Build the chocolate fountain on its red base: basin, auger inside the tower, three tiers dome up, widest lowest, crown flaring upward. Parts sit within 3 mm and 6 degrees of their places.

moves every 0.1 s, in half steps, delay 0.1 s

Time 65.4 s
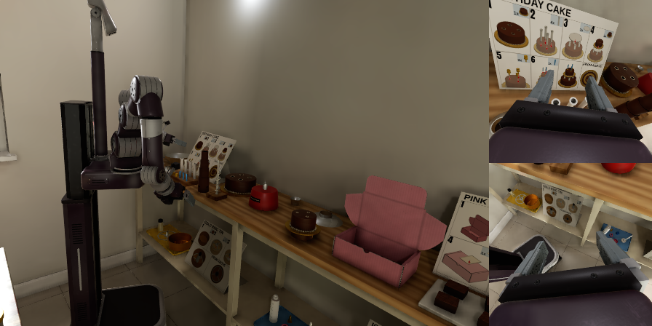C513 R444611524526566571596489475094e421505494 L410587710583538541548490413062e359499667

R500500500 L460528614495466511500
L456526612494464513500
L455526611494464513500
L455526611491466514500
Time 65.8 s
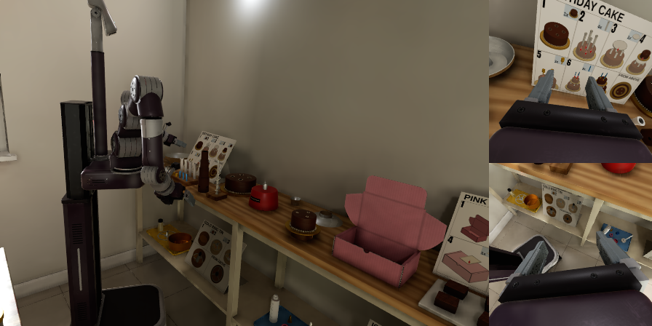C513 R444611524526566571596489475094e421505494 L402593733568547556567491426062e360503674

L455528611491466514500
L455528611491468514500
L456528608489470513500
L458526609489472513500
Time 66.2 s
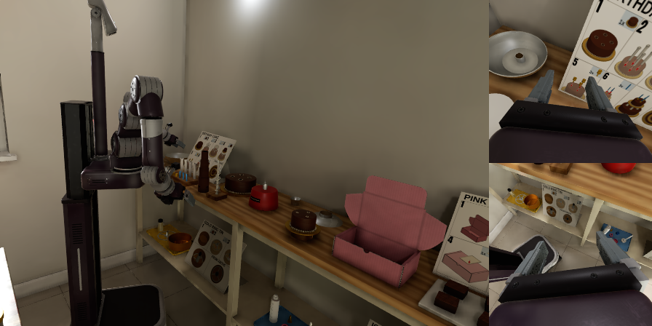C513 R444611524525566571596489475094e421505494 L394600757550557565582493443062e361509683

L461526608490474511500
L465526608490478511500
L467528609490480511500
L470528608493484510500
